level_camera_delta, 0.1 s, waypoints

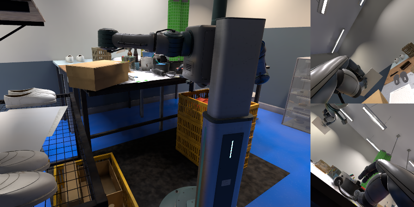R 180 230 1378, -46 41 79, -22 -91 35, 28, tips 14 26 122, 24 69 123, 6 69 123, -9 31 79, -19 32 70. L -206 64 1350, -67 60 44, 49 80 -34, 0, tips 16 -45 119, 23 -57 122, 7 -55 122, -8 -29 64, -17 -31 56. Camera 1083, 0 32 95, 100 -1 0

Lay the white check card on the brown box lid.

R457511478500499500501t500500500m500500500r500500500l501500499 L463497478500499500500t501491495i499506498m499508496r500501499l500501501
